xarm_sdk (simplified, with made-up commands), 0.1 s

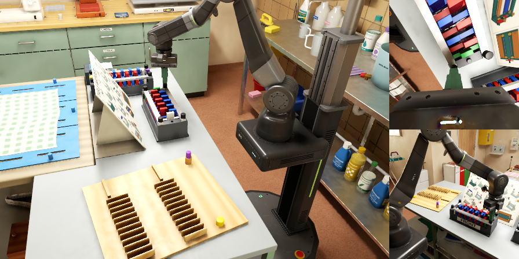R 420 -386 969, 0 0 -100, 95 -33 0, 0. Base. Camera 730 931 1630, -27 -78 -57, -95 31 3
arm.set_servo_cartesian([420.1, -385.6, 968.8, -179.8, 0.0, 71.0])
arm.set_gripper_position(0)
base.move(0.0, 0.0, 0.0)

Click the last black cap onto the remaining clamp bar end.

arm.set_servo_cartesian([419.9, -385.5, 965.0, -179.8, 0.0, 71.0])
base.move(0.1, -0.1, 0.0)
